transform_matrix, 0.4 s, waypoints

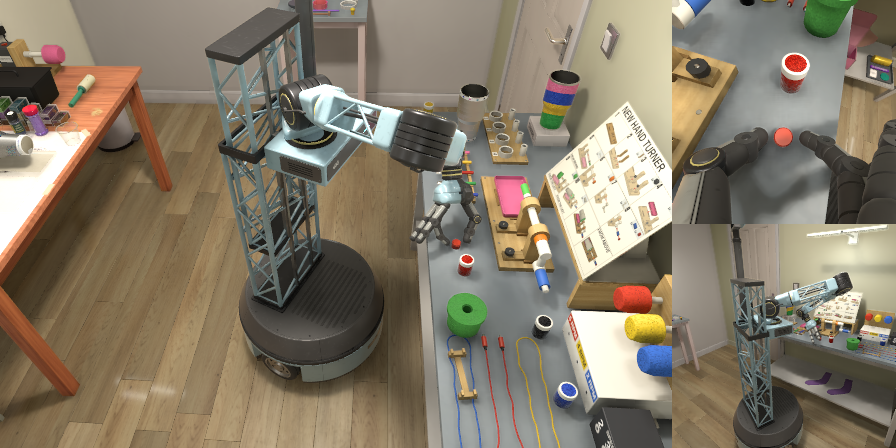R 546 8 31, 35 -51 -78, -78 -62 5, 42, tips 0 -34 176, 30 125 157, 0 31 178, -30 123 158. Base. Camera 743 -1064 1132, -35 62 -70, 88 47 -3
matrix: 0.515 -0.781 0.354 0.546 -0.594 -0.623 -0.510 0.008 0.618 0.053 -0.784 0.031; gripper: 0.042; thumb: 0.000 -0.034 0.176; index: 0.030 0.125 0.157; middle: 0.000 0.031 0.178; ring: -0.030 0.123 0.158
base: 0.000 0.000 0.000

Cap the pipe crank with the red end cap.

matrix: 0.516 -0.779 0.356 0.547 -0.594 -0.624 -0.508 0.006 0.618 0.050 -0.785 0.024; gripper: 0.040; thumb: 0.000 -0.033 0.176; middle: 0.000 0.030 0.178; ring: -0.030 0.124 0.158
